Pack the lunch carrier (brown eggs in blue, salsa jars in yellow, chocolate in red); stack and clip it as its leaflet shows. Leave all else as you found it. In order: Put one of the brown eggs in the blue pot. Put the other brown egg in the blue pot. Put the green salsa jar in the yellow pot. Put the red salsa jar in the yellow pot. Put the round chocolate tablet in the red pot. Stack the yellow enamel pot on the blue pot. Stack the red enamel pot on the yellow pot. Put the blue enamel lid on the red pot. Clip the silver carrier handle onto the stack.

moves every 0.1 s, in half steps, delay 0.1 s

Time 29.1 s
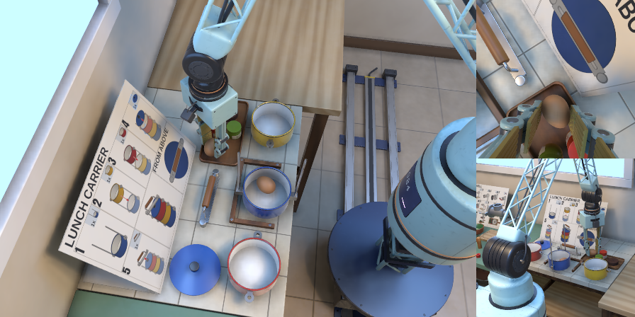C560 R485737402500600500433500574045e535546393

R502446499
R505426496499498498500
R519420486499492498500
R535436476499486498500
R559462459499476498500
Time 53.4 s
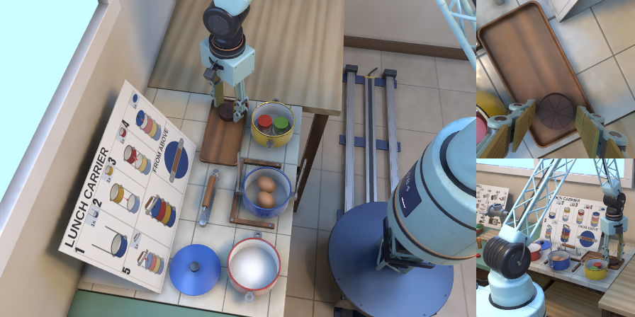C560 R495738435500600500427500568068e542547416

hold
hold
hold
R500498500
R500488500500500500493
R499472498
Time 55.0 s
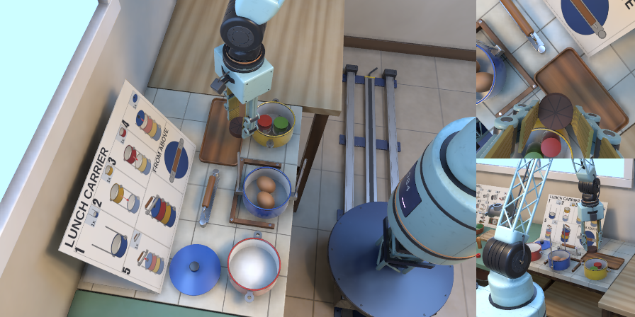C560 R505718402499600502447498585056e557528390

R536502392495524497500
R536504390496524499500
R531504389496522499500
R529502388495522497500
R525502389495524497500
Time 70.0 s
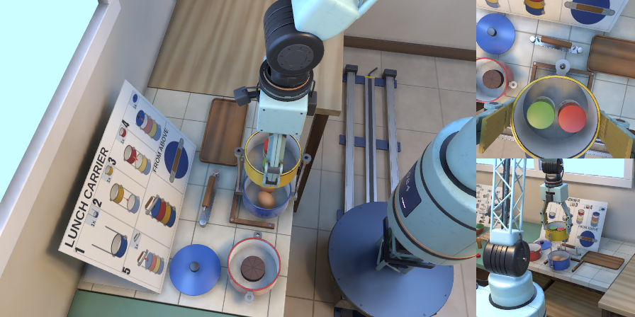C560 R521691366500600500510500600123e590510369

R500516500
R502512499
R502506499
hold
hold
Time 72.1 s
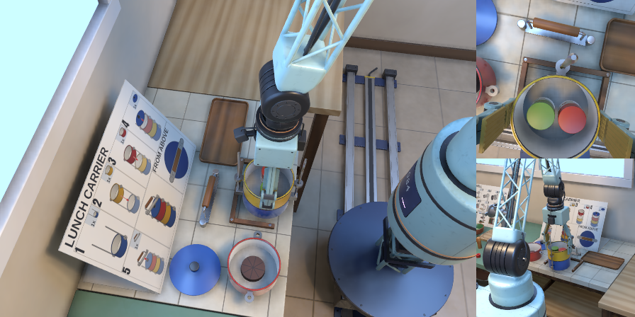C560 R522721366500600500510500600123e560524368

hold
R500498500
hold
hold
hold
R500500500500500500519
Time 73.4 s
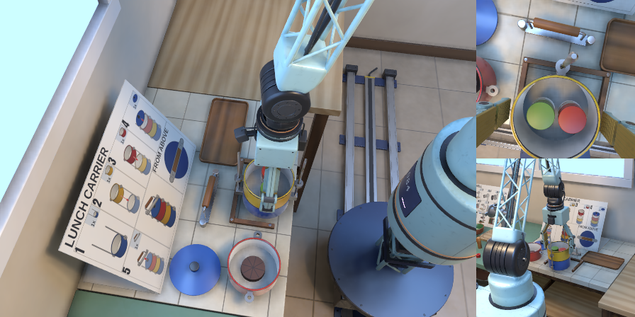C560 R522721366500600500510500600142e561524367

R500480500
R499454498
R499434498
R500428485499494498500
R501440466499488498500
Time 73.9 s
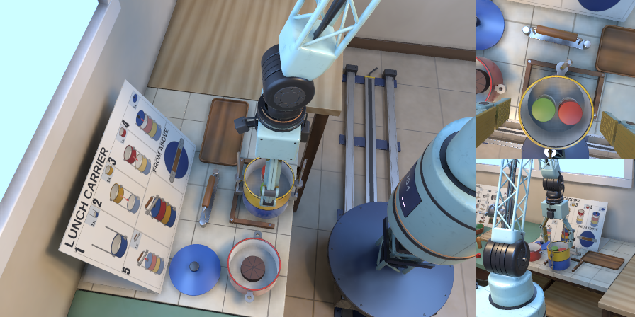C560 R522710365499600500509500600142e569519368

R498464442501478498500
R500486427501470498500
R495506429499464498500
R496514441498462499500
R493516454496462499500
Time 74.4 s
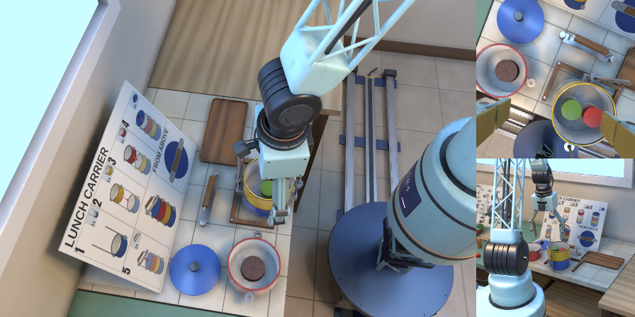C560 R521704350500600502485498599142e577516360

R491518459496462499500
R490518463498462501500
R490518465498460501500
R493518467498460501500
R490518465498462501500
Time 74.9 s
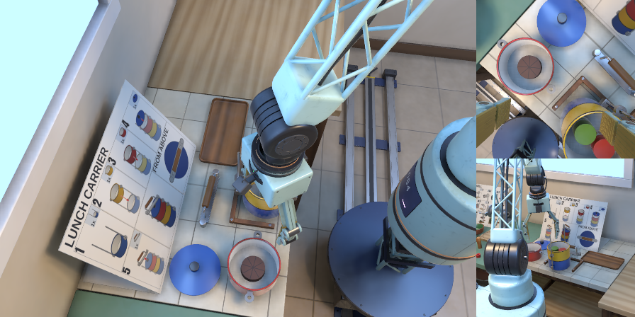C560 R519708340500600501451499587142e572519353

R490516465498462501500
R490516465498462501500
R490518465498462501500
R490518465498462501500
R491518467498462501500
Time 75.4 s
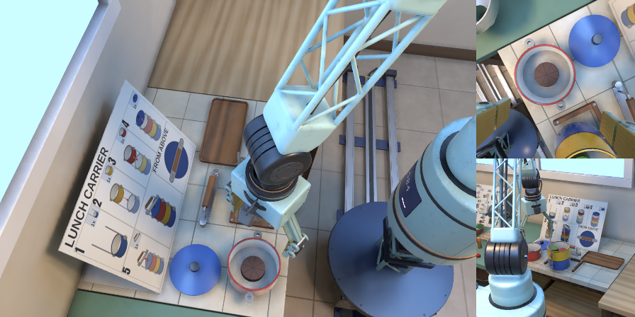C560 R516713331500600501424499565142e567522347

R491518467498462501500
R490516465498462501500
R490516465498462501500
R492516465498462501500
R491518467498464501500
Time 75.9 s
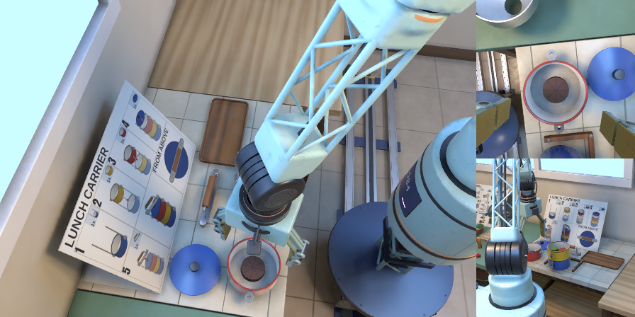C560 R514718322500600501406500534142e563526340

R492514473498470501500
R495510481498480501500
R497504490498488501500
hold
R500500500
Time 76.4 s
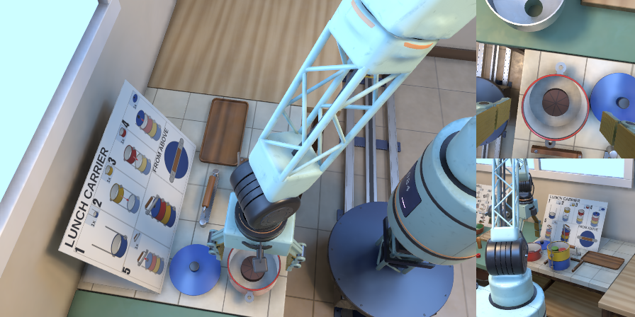C560 R512720317500600501401500514142e560529336

hold
hold
R500508500
R500520500
R500540500
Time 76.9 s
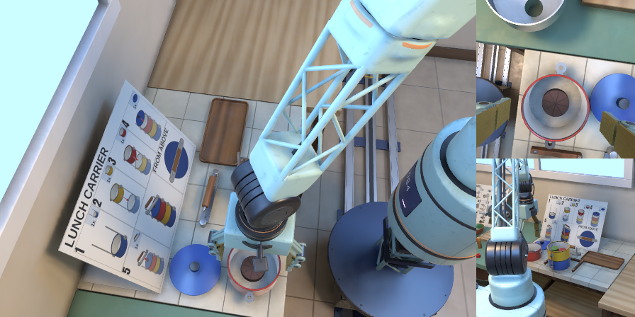C560 R512722317500600500401500514142e558530335

R500552500
R500552500
R500540500
R500526500
R498520501
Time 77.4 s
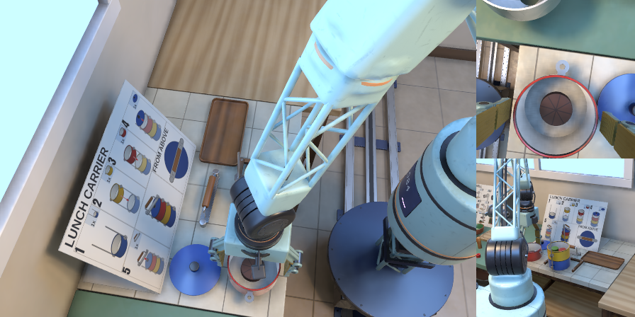C560 R513733317500600500401500514142e551537332

R500512500
hold
hold
hold
R500500500500500500470
hold
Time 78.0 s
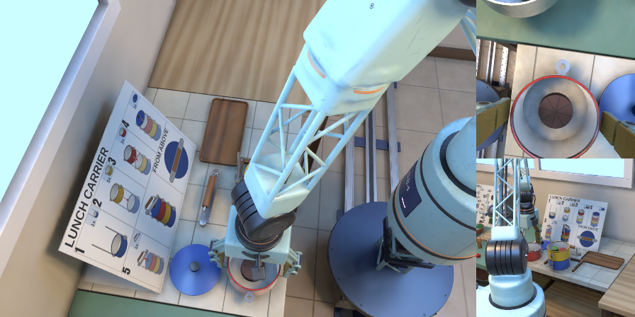C560 R512735317500600500401500514142e549539331

hold
hold
hold
hold
hold
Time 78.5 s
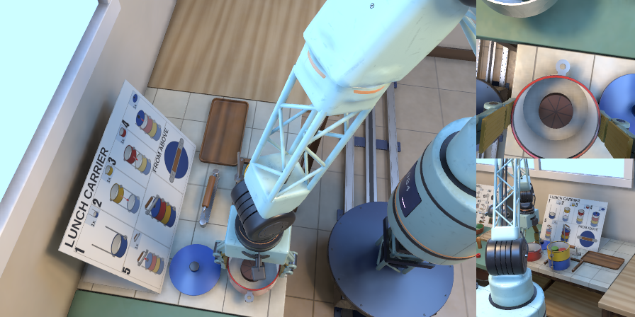C560 R512735317500600500401500514123e549539331

R500490500
R498478501
R494452502500508500500
R486426502500518500500
R480408502500528500500
R474404503500534500500
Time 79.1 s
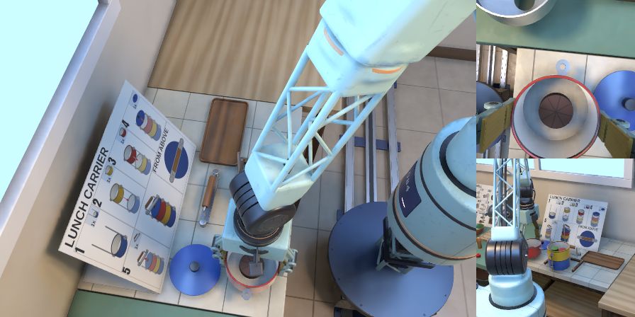C560 R511726317500600500402500520123e555533334

R472404504499538498500
R470402504499540498500
R473406508500540500500
R477414513502538499500
R485422519502538499500
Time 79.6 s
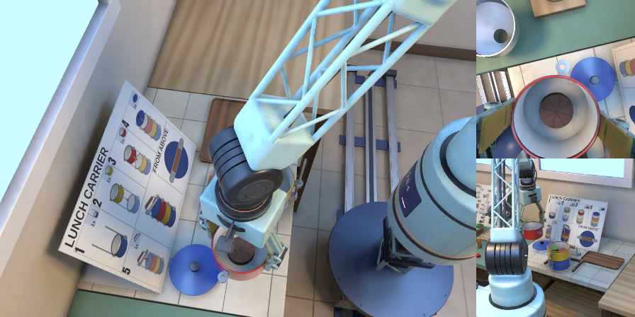C560 R504699319500600500417500555123e573520344

R488430524500538500500
R497438532501538502500
R503444539501538502500
R511454547502540499500
R517462553501540498500
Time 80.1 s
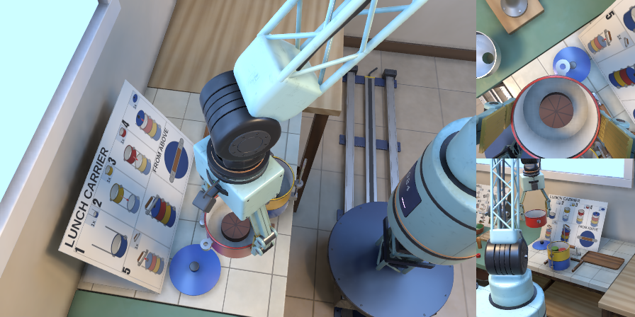C560 R502682327499600499441500581123e584513352

R523472560501538498500
R529478565502538499500
R535486573502538499500
R541492578502538499500
R544498583504538499500
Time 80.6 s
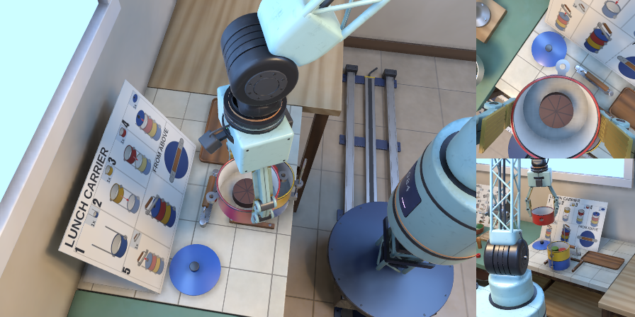C560 R508676342499600499470501595123e592509360

R546498583503538497500
R542500575503536497500
R535500565503530497500
R526500547506522498500
R517500531506514498500
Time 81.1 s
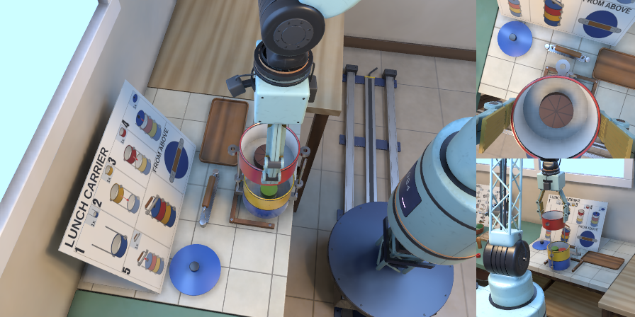C560 R520676363499600498505502600123e602506369

R510500514
hold
hold
R499510498
R500522500
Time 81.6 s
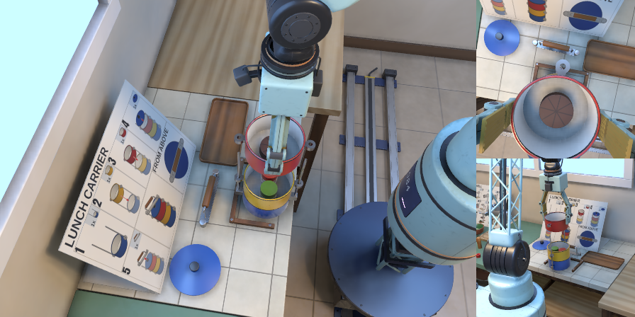C560 R521676366500600501509499600123e602506369

R500540500
R500550500
R500546500
R502530499
R502520499
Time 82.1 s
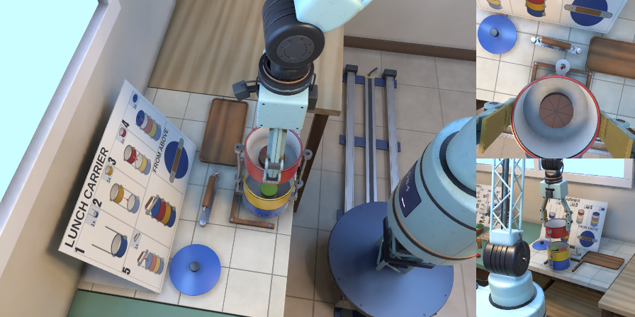C560 R521687366500600500509500600123e593508369

R500518500
R498518501
R500518500
R500518500
R500514500
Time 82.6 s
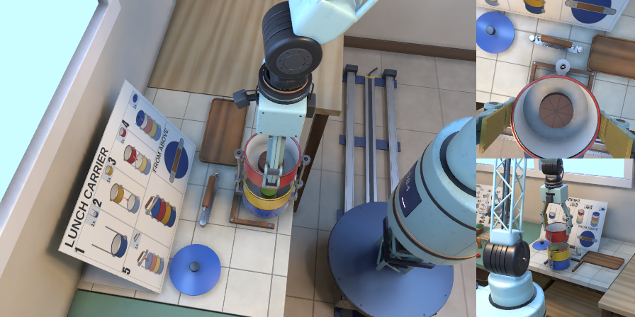C560 R521692366500600500509500600123e588510369

R502506499
hold
R500498500
hold
hold
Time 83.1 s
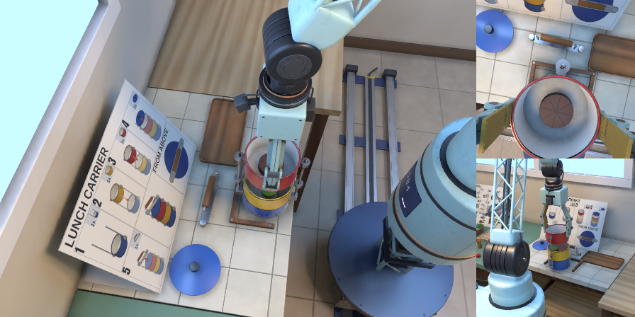C560 R522694366500600500509500600123e587511368

R500490500
R500486500
R500496500
R500518500
R500542500
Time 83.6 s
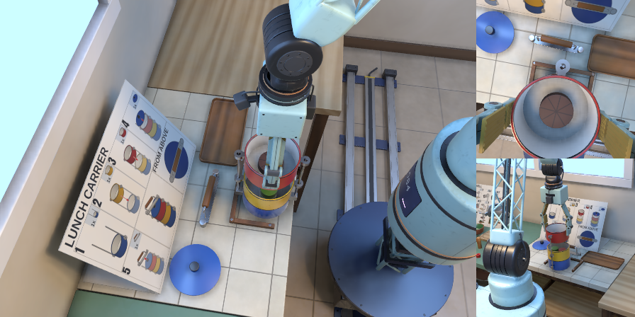C560 R521693366500600500509500600123e588510368

R500554500
R500548500
R500534500
R502520499
R500516500
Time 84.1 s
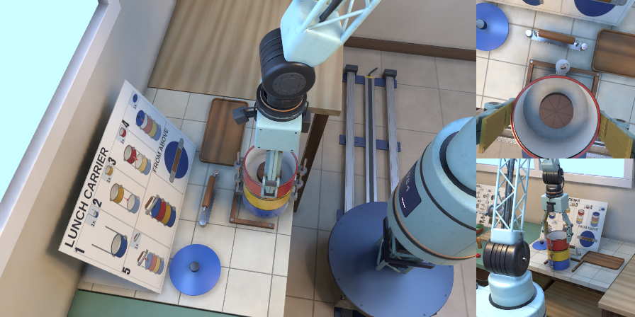C560 R521705366500600500509500600123e576516368

hold
hold
hold
R500498500
hold
hold
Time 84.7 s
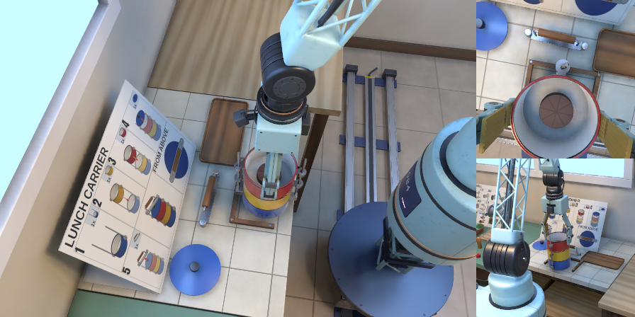C560 R521706366500600500509500600123e575516368

hold
R500500500500500500519
hold
hold
hold
hold
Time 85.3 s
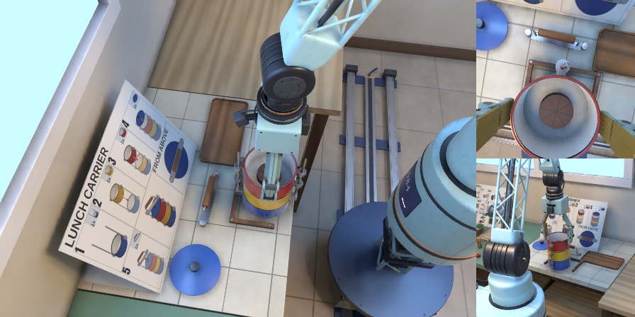C560 R521706366500600500509500600141e575516368

hold
R500496500
R500488500
R494474502
R478456504
R456450506
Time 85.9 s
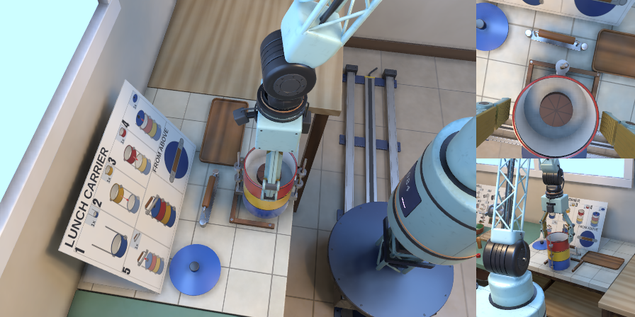C560 R520702366500600500509500600142e579514368

R426464508
R405488504
R401510488
R413524462
R430538435
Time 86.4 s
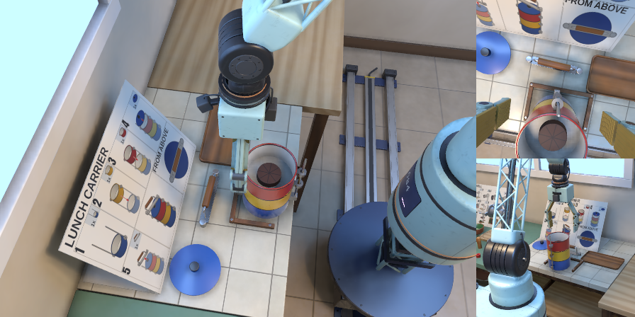C560 R503696366501600500509500600142e573517368

R445544416
R457546406499500504500
R460548403
R462548403
R462546403
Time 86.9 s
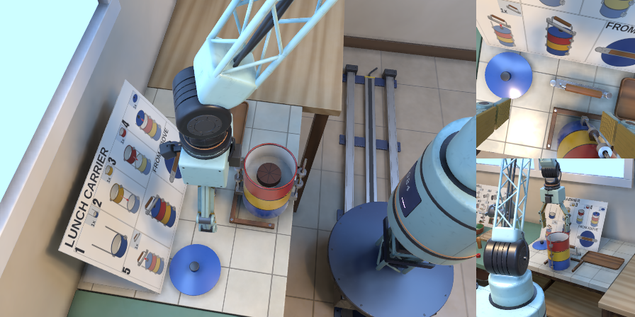C560 R488707345502600501509498600142e556528356

R463546406
R464544410
R470538423
R479528439
R485520461
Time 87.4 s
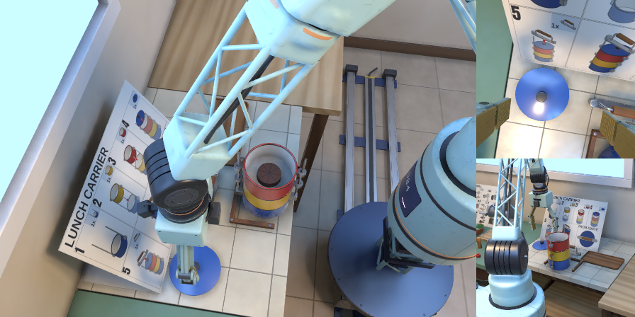C560 R479718322501600502509498600142e545539341

R492512477
hold
R499502498
hold
hold
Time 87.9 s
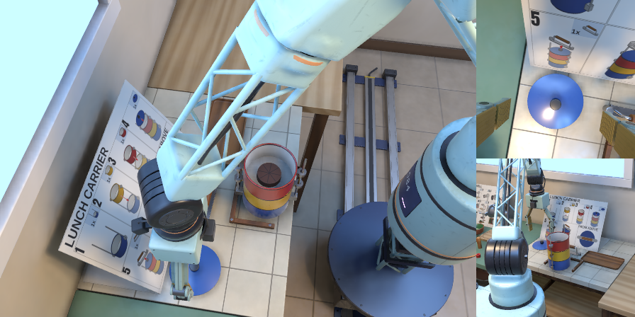C560 R477721317500600501509499600142e543541338

R500510500498500501460
R500526500500500500460
R501546502500500500460
R500558500500500500460
R501552502500500500460
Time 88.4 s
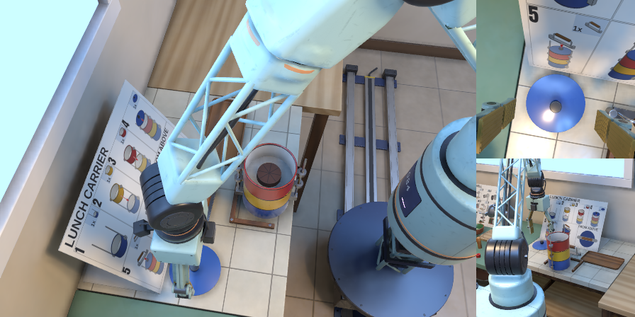C560 R477726317500600500509500600121e540544337

R500540500500500500460
R500526500499500502460
R500520500499500502460
R502512499501500502460
R500504500500500500472
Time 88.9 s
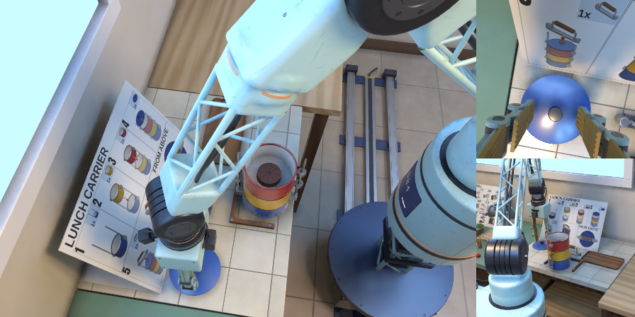C560 R477737317500600500509500600056e534551335

hold
hold
R502500499500500500476
hold
R500500500
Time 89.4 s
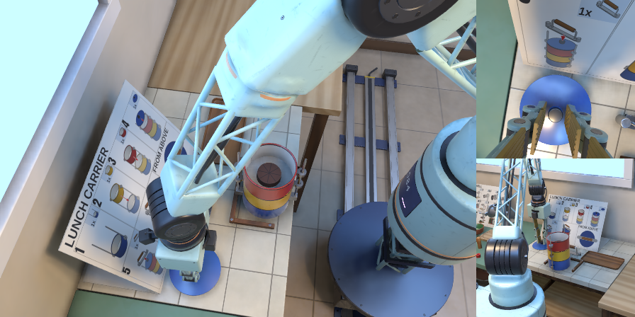C560 R477737317500600500509500600027e534551335

hold
R500498500
R500488500
R500474500
R500448500
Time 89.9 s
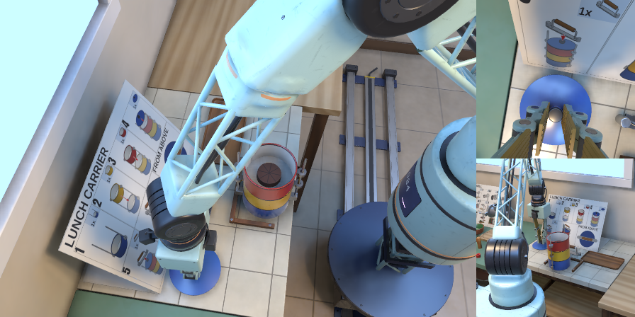C560 R477735317500600500509500600022e536549336

R500426500
R500406500
R500396500
R501392502
R504390505
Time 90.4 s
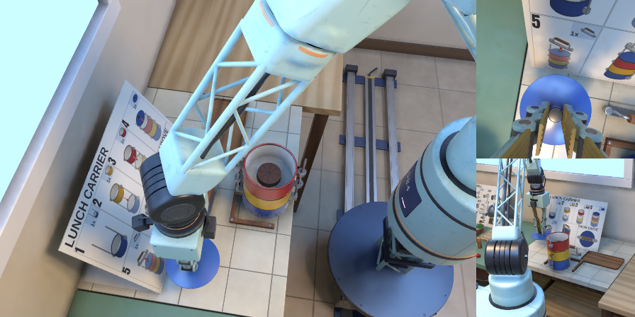C560 R477716317499600500509500600022e547538339

R510392512
R521396521
R533404536
R546418552
R558436565
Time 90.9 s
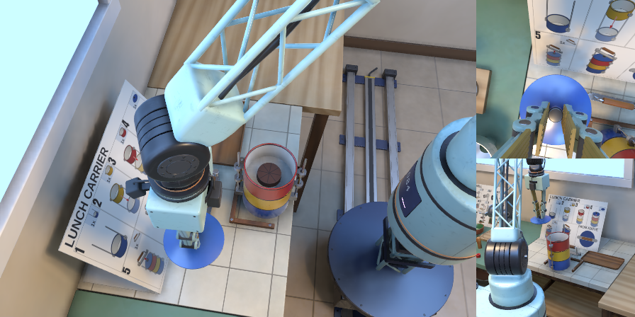C560 R481689321499600500509501600022e565524347

R566454573
R570474578
R573486581
R573494583
R575498583
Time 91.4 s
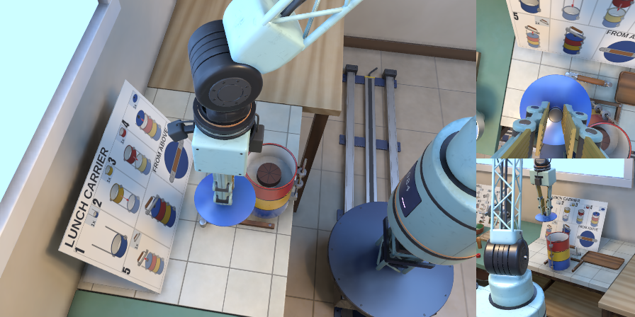C560 R498678340499600498509502600022e584513358

R575500581
R572500578
R561500568
R549502555
R533502536
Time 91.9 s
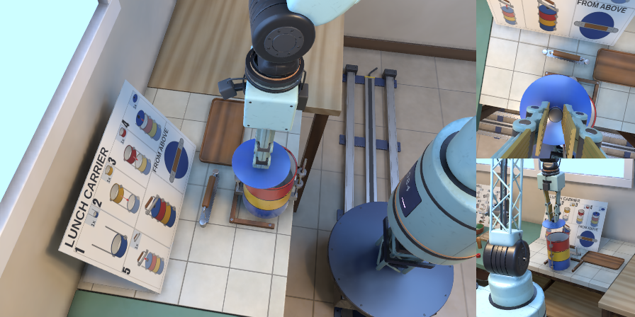C560 R516678360499600498509502600022e598507368

R521500523
hold
R503500503
hold
hold
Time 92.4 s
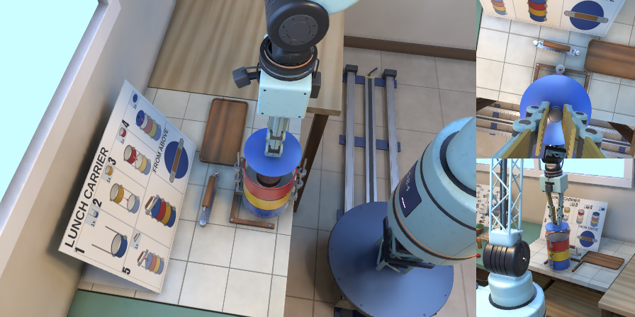C560 R521678366500600500509500600022e601506369

R500508500
R500520500
R500536500
R500548500
R500550500
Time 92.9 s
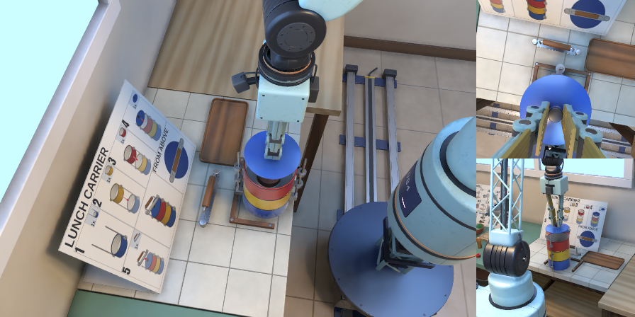C560 R521682366501600500509500600022e597507369

R500542500
R500530500
R500520500
R502514499
R500512500
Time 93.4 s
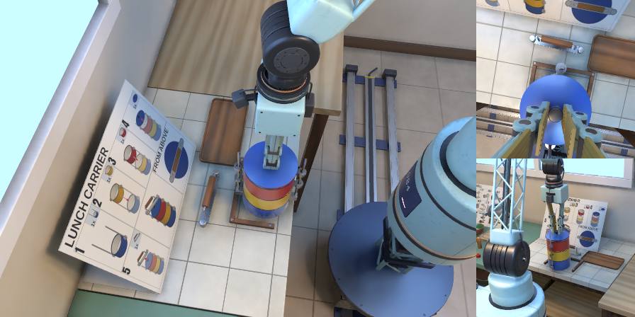C560 R521692366500600500509500600022e588511369

hold
R500502500
hold
hold
R500502500500500500514
hold
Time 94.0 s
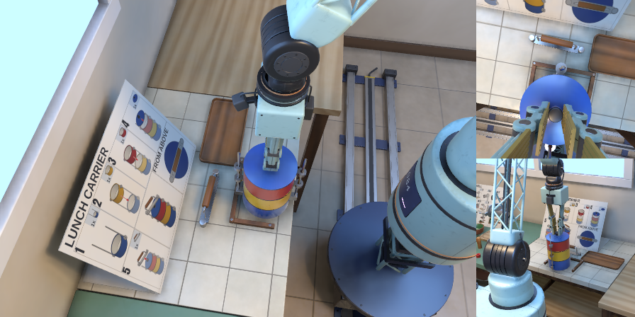C560 R521693366500600500509500600022e587511369

hold
hold
hold
hold
R500494500
R500482500
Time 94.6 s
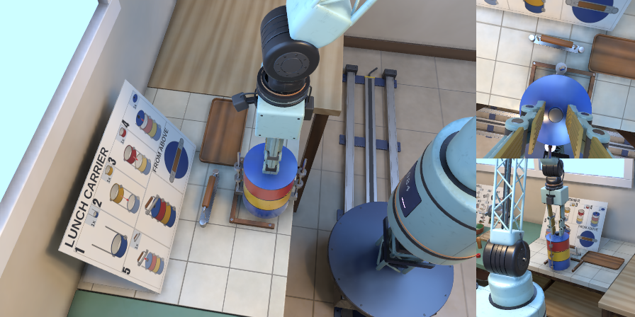C560 R521694366500600500509500600037e587511369

R494464500500498500500
R482448501500492500500
R463448500500482500500
R442462500500472500500
R427484500500466500500
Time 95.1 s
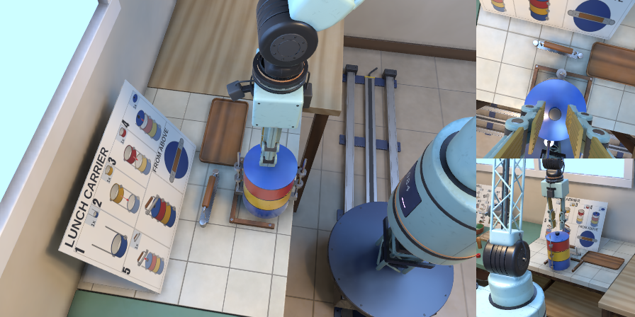C560 R516683366500600500500500600037e592509369

R421498501500462500500
R428506502500462500500
R436514501501462502500
R444520501501462502500
R450522499501462502500
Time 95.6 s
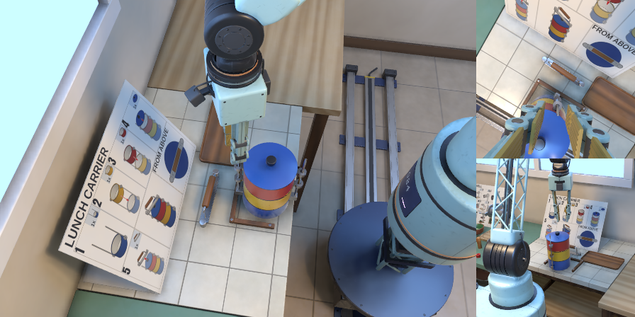C560 R498683366501600500466501594037e578515369

R456528500501462504500
R463534500501462504500
R469536500499462504500
R475542499499462502500
R481544499501462502500
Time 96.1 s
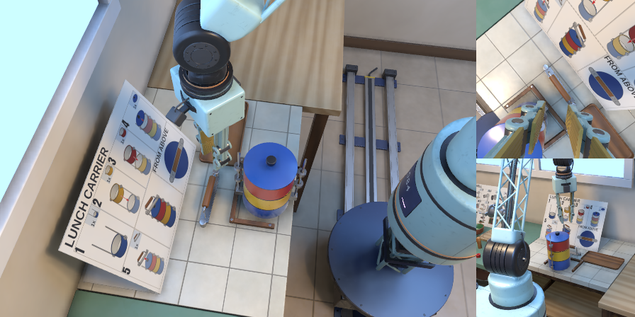C560 R488690366501600500439501579037e568520368

R485548498501462502500
R489552499501462502500
R494554500499462502500
R496556499499462502500
R498556501501464502500
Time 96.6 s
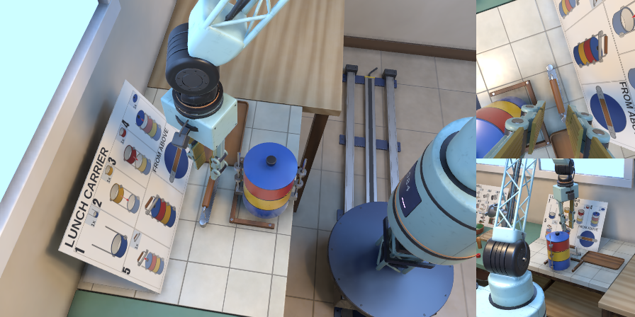C560 R485703365501600500415501553037e557526368

R498556499501464502500
R498554499501464502500
R496544499499470502500
R498530499499480502500
R498516501501488502500
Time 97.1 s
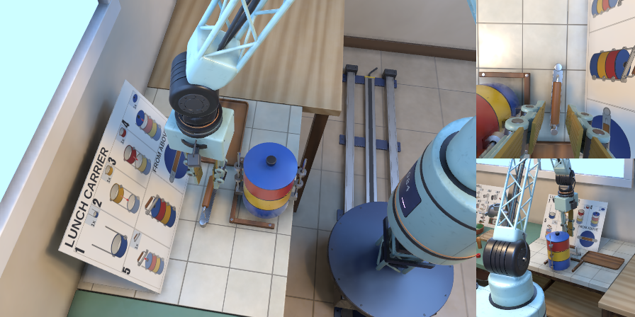C560 R484718365501600500402501522037e546534368

R500506500
hold
hold
hold
R500510500
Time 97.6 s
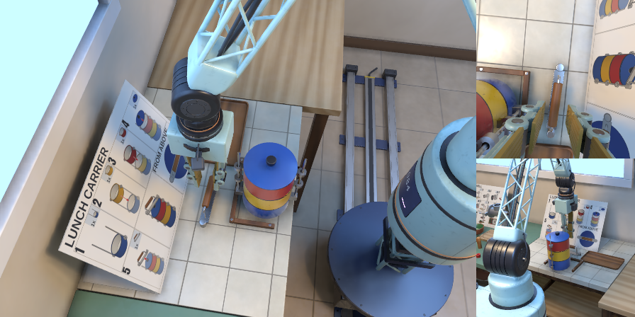C560 R484720365500600500402500518037e546535367

R499522498
R499540498
R501548498
R501544498
R499532498
